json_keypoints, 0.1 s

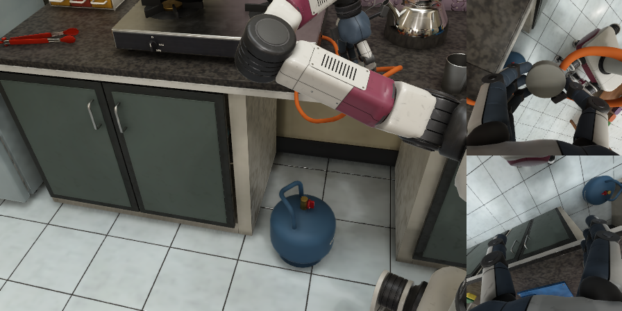R 455 69 932, 0 0 -100, 0 100 0, 126, tips 0 -75 145, 23 74 147, 0 74 147, -23 74 147. L 411 457 934, 7 -32 -95, -67 -72 19, 56, tips 0 40 144, 23 -28 147, 0 -35 146, -23 -25 146. Camera -555 130 1527, 59 46 -66, 58 -81 -6
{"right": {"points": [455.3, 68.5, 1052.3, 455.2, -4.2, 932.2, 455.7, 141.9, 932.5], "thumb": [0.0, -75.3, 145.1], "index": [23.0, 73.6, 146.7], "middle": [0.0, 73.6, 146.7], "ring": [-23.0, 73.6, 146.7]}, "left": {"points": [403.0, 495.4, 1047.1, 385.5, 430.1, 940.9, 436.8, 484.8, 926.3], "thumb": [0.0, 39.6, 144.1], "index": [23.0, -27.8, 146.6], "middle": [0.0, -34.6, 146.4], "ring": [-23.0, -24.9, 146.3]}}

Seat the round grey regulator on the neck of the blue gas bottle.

{"right": {"points": [455.4, 68.6, 1052.3, 455.0, -4.2, 932.1, 455.6, 141.9, 932.5]}, "left": {"points": [409.1, 489.3, 1026.2, 387.3, 435.1, 917.0, 431.7, 476.0, 905.2], "thumb": [0.0, 10.4, 136.9], "index": [23.0, -9.8, 141.8], "middle": [0.0, -17.4, 142.7], "ring": [-23.0, -7.1, 140.0]}}
